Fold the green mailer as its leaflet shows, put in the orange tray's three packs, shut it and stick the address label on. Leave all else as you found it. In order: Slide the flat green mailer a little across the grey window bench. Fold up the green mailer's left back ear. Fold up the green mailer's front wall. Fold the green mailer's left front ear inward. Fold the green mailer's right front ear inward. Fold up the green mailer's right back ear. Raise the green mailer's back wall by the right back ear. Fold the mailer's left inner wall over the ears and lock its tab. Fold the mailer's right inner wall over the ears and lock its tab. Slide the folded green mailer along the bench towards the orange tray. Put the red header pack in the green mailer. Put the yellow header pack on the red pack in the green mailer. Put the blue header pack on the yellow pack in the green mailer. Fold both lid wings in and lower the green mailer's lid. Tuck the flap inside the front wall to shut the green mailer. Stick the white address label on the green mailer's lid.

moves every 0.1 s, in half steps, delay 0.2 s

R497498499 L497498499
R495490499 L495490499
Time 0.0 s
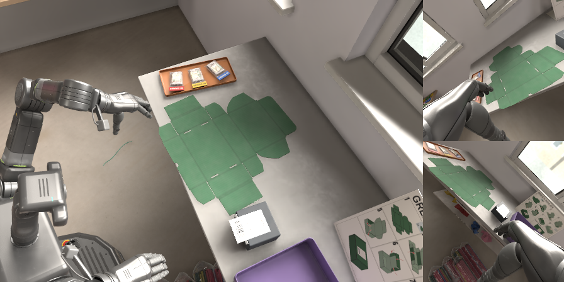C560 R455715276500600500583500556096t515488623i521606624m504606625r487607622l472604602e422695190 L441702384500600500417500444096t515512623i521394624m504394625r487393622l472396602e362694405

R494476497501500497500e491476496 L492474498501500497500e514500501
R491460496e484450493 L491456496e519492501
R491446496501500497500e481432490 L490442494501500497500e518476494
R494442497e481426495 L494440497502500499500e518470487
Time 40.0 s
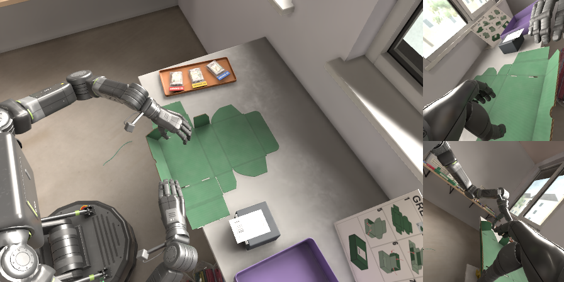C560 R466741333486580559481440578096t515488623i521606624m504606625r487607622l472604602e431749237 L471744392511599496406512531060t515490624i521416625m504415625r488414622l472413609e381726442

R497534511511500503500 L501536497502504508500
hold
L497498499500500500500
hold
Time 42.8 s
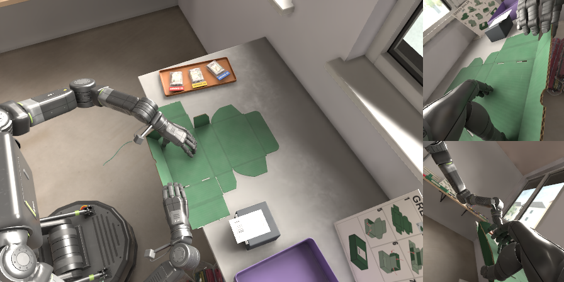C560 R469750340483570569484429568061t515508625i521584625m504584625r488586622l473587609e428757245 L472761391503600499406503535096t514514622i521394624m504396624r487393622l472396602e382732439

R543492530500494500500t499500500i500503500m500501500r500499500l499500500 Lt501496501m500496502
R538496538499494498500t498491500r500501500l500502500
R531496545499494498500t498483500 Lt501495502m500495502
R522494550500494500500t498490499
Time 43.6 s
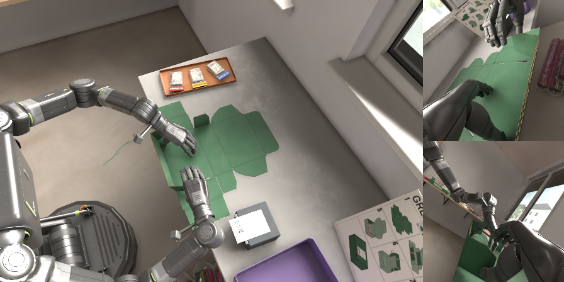C560 R482746354477570567478429567065t515505624i521584625m504584625r488585622l473587610e442751264 L471761391504600499406504535096t515514623i521394624m505396626r487393622l472396602e382733439

R469494539500480500500t500504501 Lt501494502m499493501
R463496531500480500500t500505501 Lm499493500
R456500523500480500500t500505500
R454502517500480500500t500505500 Lm499492500
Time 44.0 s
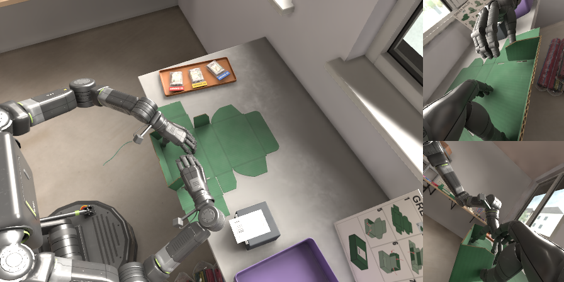C560 R477745363470571564471429564066t514504624i521584625m504584625r488585622l473587610e445749273 L471761391504600499406504535096t515513623i521394624m504395626r487393622l472396602e382733439

R458506511500480500500t501505500
R463508503500482500500 Lt501494501m499492499
R468508498501488502500t501503500
R475506496501492502500t502502500 Lm498492499
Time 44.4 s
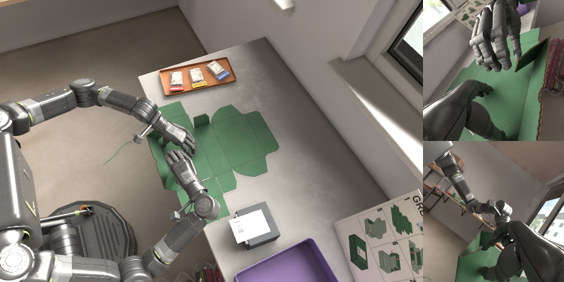C560 R468745366461571559461429559061t514508624i521584625m504584625r488585622l473587610e444749277 L471761392504600499406504535096t515512623i521394624m504395626r487393622l472396602e382733439

R485502497500494500500
R500500500500498500500 Lm499496500
R524494502500508500500 Lt501493502m499497501
R548490502500518500500t501500500 Lt501494501
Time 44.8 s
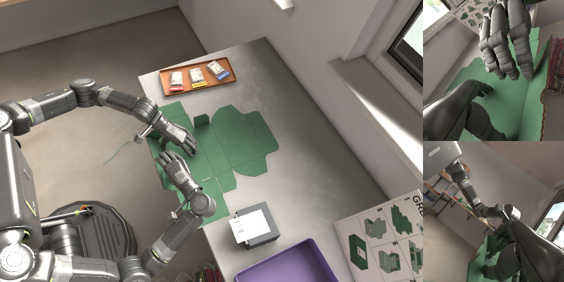C560 R462747366457571556457429556059t514511624i521584625m504584625r488585622l473587610e443751277 L471761392503600500406503535096t515513622i521394624m504391625r487393622l472396602e382732439

R561490494500524500500 Lt501495501m499498501
R565494485500526500500t501499500 Lm499498501
R562500471500528500500t500498500 Lm499499501
R553504460500528500500e495504452 Lm499500501
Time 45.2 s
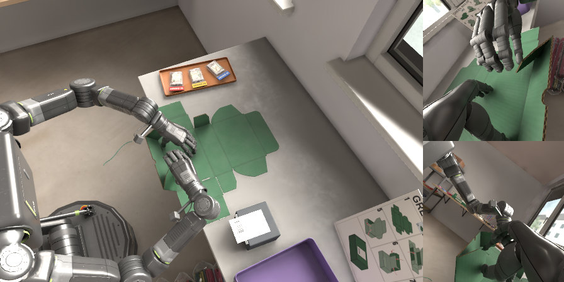C560 R470745366463571560463429560058t515511624i521584625m504584625r488585622l473587610e444749277 L471761392503600500406503535096t515513622i521394624m504391625r487393622l472396602e382732439

R539508447500524500500e489508442
R532510444500520500500t499499500 Lt500495501m499501501
R543504454498524501500
R562496471496530500500 Lm499502502
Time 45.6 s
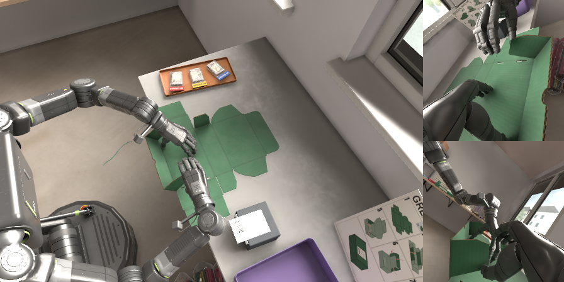C560 R481746358475571566475429566060t516510624i521584625m504584625r488585622l473587610e444750268 L471761392503600500406503535096t515513622i521394624m504391625r487393622l472396602e382732439

R572494481493532500500
R574496487490532499500
R574502496487530498500 Lm499503502
R574510503486530499500
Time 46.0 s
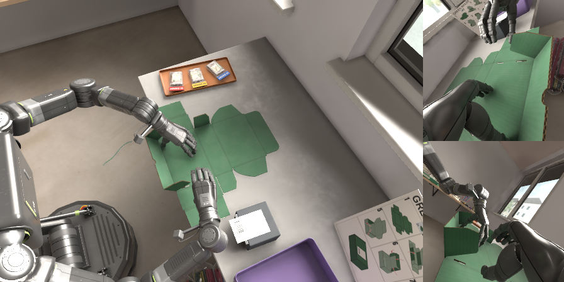C560 R493746350489572568489431572060t515509624i521584625m504584625r488585622l473587610e443749262 L471761392503600500406503535096t515513622i521394624m504391625r487393622l472396602e382732439

R573514511484530500500 Lm499504502
R574518515482528501500
R571518519482526501500 Lm499504502
R566522517484524500500 Lm499505502
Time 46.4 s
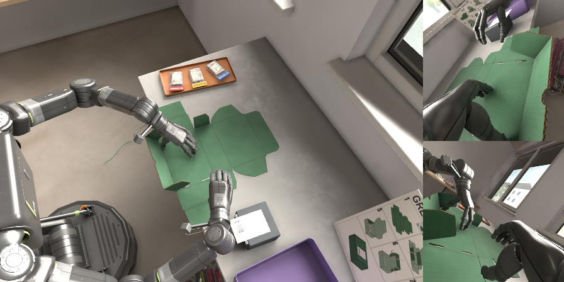C560 R507747350501578562503437578060t515509624i521584625m504584625r488585622l473587610e446745263 L471761391503600500406503535096t515513622i521394624m504391625r487393622l472396602e382733439

R546530512488518500500
R526534508 Lm499506502
R512526505
R504510502500502500500
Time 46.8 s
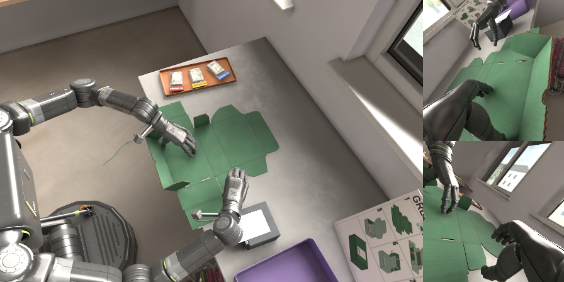C560 R522752353511585551519448583060t515509624i521584625m504584625r488585622l473587610e450740270 L471761391503600500407503535096t515513622i521394624m504392625r487393622l472396602e382732439

Lm500506503
Lm500507503
hold
hold
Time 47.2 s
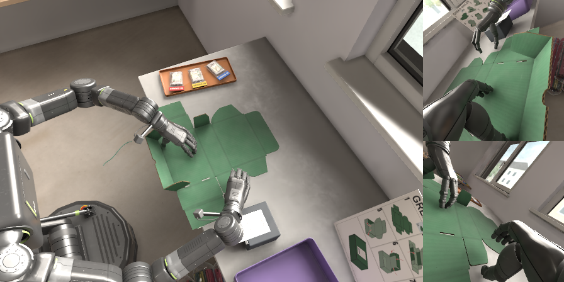C560 R523755353512585550520448583060t515509624i521584625m504584625r488585622l473587610e450740271 L471761391503600500407503535096t515513622i521394624m504392625r487393622l472396602e382732439

hold
R503502501 Lm499508502
R505502501
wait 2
Lt500494501m500508503
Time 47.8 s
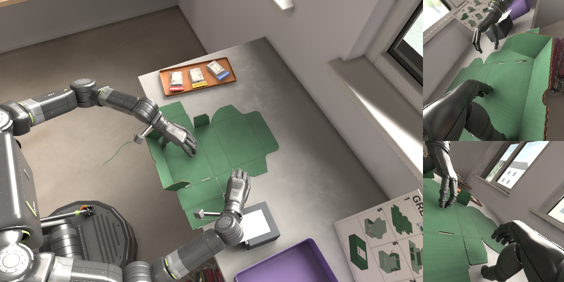C560 R524756353512585550521448583060t515509624i521584625m504584625r488585622l473587610e450740271 L472761391503600499407503535096t515513622i521394624m504392625r487393622l472396602e382733439

Lm500509503
hold
hold
hold
Lt499494501m500509502
hold
Lm500510502
hold
hold
Lm500510503
hold
hold
Lm500510503
hold
hold
Lm500511503
hold
hold
Lm500511502
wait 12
Lm500512503
hold
Lt499493502
hold
hold
hold
Lt499493501
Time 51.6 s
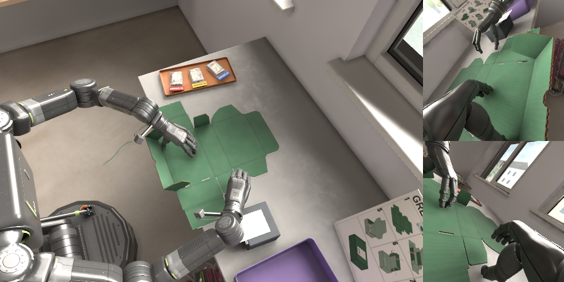C560 R524756353512586550521448583060t515509624i521584625m504584625r488585622l473587610e450740271 L472761391504600499406504535096t515515622i521394624m504394625r487393622l472396602e382733439

R498500501
Lt499493501m500511502
hold
hold
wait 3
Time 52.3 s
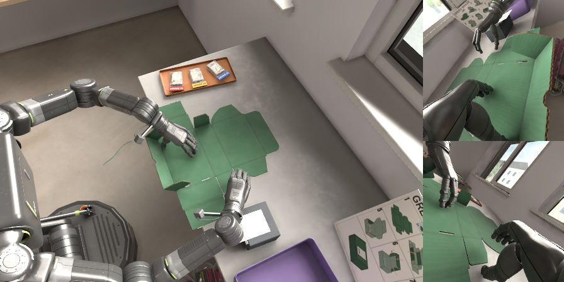C560 R524756353512586550520448583060t515509624i521584625m504584625r488585622l473587610e450740271 L472761391504600499406504535096t515513622i521394624m504394625r487393622l472396602e382733439

hold
hold
hold
Lm501511503
hold
hold
hold
hold
hold
hold
Lm500511502
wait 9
L492534502504500502500
L491532501507500496500
R501498502 L489532502508500491500m500510502
R501498502 L490530503506500487500t500494502
L490530503505500485500m500506501
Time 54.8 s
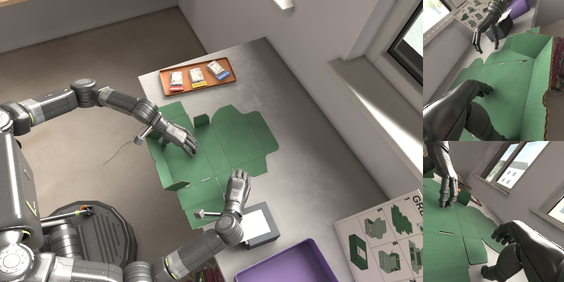C560 R524756353512585550521448583060t515509624i521584625m504584625r488585622l473587610e450740271 L472761391505600502406504535096t515514622i521394624m504395626r487393622l472396602e382733439

R500500504500498500500 L491530505506500483500m500504501
R498498517e505490509 L491530505505500481500m500502501
R499498533 L491530505504500484500m500501500
R498498540 L492532507499502494500t501493502m500499500
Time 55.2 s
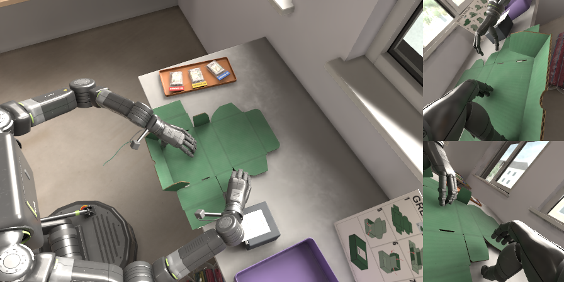C560 R524756353512585551520448583060t515509624i521584625m504584625r488585622l473587610e450740272 L472760391514599508407510535096t514514622i521394624m504399627r487393622l472396602e380734440

R500500539 L498534508493502504500t502494501m501499499
R501500525 L499536510492500509500m501499499e497504502
Rt501502500 L500536507493500511500m501498499e498502501
L499538505491500512500m501498500
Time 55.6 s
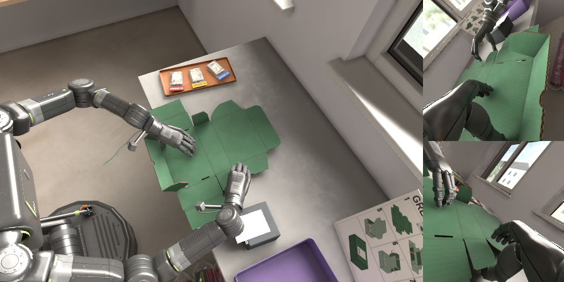C560 R524756360512585551520448583062t514508624i521584625m504584625r488585622l473587610e451738276 L471760391516598508407512536096t514513622i521394624m504398626r487393622l472396602e379734440

R496496505t503504500 L498536504490502510500m501498500
R493480508 L496536505490502510500m501497500
R490464515497500499500t503503501 L495536503492500509500t502496501m501497500
R486456524 L494536501495500507500m500497501
